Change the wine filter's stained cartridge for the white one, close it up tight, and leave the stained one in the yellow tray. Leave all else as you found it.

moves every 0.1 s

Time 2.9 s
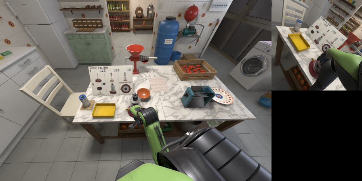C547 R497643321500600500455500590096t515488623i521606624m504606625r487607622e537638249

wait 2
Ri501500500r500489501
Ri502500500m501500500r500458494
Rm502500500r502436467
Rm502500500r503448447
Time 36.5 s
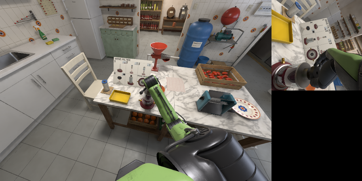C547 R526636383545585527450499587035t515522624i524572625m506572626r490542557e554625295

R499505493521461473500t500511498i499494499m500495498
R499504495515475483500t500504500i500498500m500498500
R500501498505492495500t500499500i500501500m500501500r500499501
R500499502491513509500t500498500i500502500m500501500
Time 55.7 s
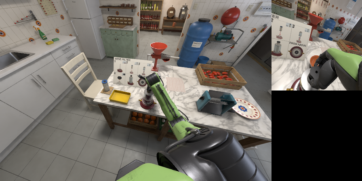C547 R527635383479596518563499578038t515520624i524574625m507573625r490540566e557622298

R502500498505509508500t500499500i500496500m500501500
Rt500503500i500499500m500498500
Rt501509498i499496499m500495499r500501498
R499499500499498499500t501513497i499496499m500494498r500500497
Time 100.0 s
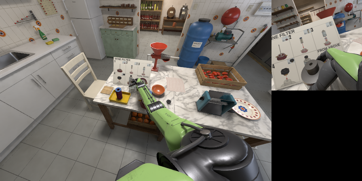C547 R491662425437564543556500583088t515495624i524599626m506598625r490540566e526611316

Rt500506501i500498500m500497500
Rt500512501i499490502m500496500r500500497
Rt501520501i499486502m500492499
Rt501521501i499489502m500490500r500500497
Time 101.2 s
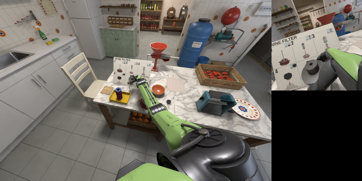C547 R492651425437565544557500582077t514502625i524594626m506594625r490541557e529614313

Rt502521500r500501499
hold
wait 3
R500498499
hold
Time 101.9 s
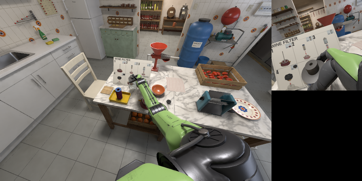C547 R491650425437564544557500582077t514502625i524594626m506594625r490542556e529614313

hold
hold
R504490496500501501500
R508479492500503501500t503521500r500501499
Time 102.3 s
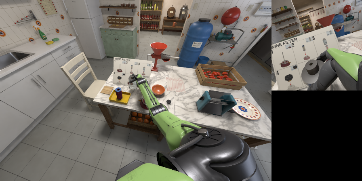C548 R493648424437564545558501581077t514502625i524594626m506594625r490542556e530615312

R514465486500504501500
R518457480500504500500
R520452476500505500500
R521451474500506500500
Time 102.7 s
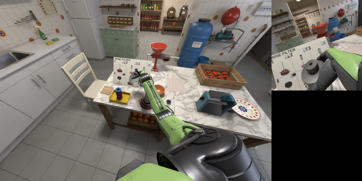C547 R501630416440564549564501577077t515502625i524594626m506594625r490543555e538619307

R520452472500506500500
R520454470500507500500
R521455469500507500500
R523456467500508500500
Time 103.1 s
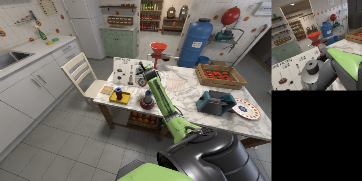C547 R510610404446564555572501570077t515502625i524594626m506594625r490543555e549620305

R525461464500509500500
R526467462500510500500
R528482459500509499500
R527496460500508499500
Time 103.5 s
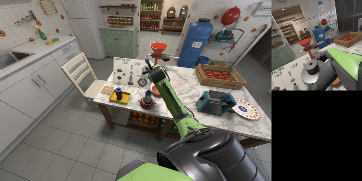C547 R522600388454564562580500560077t515502625i524594626m506594625r490543555e562617303

R520510472499505500500
R511516485
R503512495
R500504499
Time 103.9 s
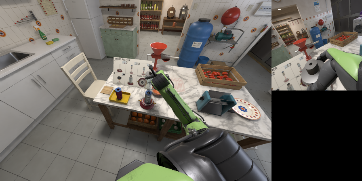C547 R526604382456564563582501557077t515502625i524594626m506594625r490543555e571617296

R499500500500500500500
hold
R500501499
R500510499500498500500
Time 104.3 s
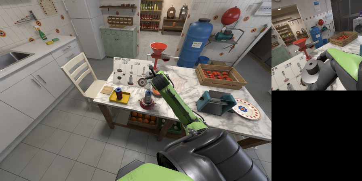C547 R526605382456564563582501557077t515502625i524594626m506594625r490543555e572617296

R500522499500497500500
R501533499500495500500
R501539499500493500500
R501542499500492500500
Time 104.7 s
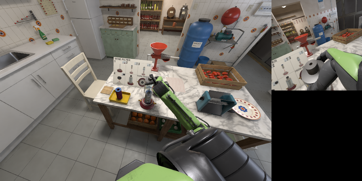C547 R527620382451564559577501564077t515502625i524594626m506594625r490543555e576619288

R501542499500492500500
R501539500500492500500
R501535499500493500500t501520500i499492501
R501525499500495500500
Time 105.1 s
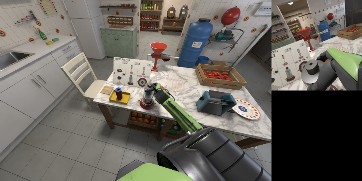C547 R527636382445564553570500572077t515502625i523594626m506594625r490543555e580620280

R500515499500497500500
R500509499500498500500
R500509499500498500500
R500508499
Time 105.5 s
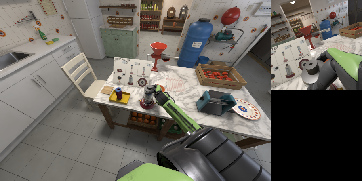C547 R527641382443564552567500574078t515502625i523594626m506594625r490543555e580621278

R500507500500499500500
R500504500
hold
hold
hold
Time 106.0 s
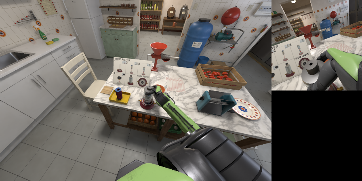C547 R527643382443564551567500574078t515502625i523594626m506594625r490543555e579621277

R500506499500499500500
R499513499500497500500
R499514500
R499510500500498500500
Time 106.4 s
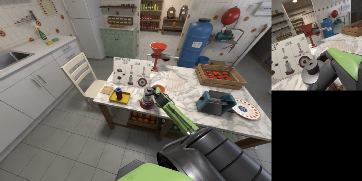C547 R527647382441564550565500576078t515502625i523594626m506594625r490543555e578622276

R500508500
R500507499500499500500
R500507499
R500506499500499500500
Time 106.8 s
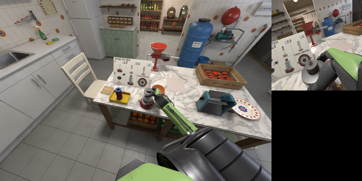C547 R527651382441564549564501577078t515502625i523594626m506594625r490543555e578623275

hold
R500501500
hold
hold
